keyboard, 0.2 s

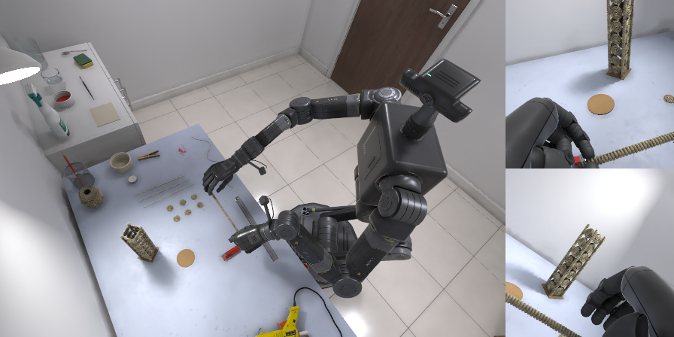R -70 900 497, -38 86 -34, -71 -50 -49, 28, tips 15 26 124, 21 70 125, 4 69 125, -12 68 122, -27 70 109. L 26 931 338, -30 87 40, 80 0 60, 0, tips 18 -35 106, 19 -53 108, 6 -45 65, -10 -42 58, -22 -42 52. Camera 1064, 7 83 56, 100 -9 0

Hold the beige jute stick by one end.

R> a5 f10 s5 x5 thumb 0 4 -1 index 0 -3 0 middle 0 -3 0 ring 0 -4 0 little 0 -4 0
